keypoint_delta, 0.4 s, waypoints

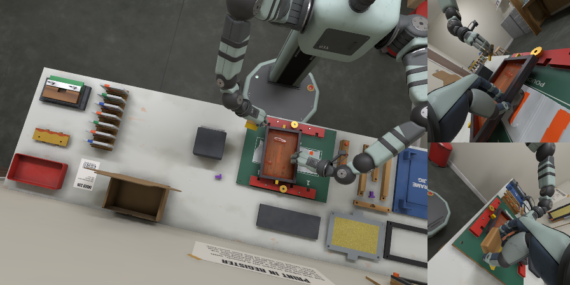R 168 985 258, 4 100 -1, 95 -4 -31, 44, tips 12 10 105, 17 67 105, 4 67 106, -11 58 101. L 342 1040 108, -20 97 12, 88 23 -43, 6, tips 14 -27 104, 16 -46 105, 4 -43 105, -11 -41 102. Base. Camera 1097, 1 99 16, 100 -1 0

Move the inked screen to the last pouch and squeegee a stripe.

R499500500515500495486501505t502532492i500482497m500487496r501501501 L463494507494499503504501499t501474489i501517493m500507496r501503498 B500500500
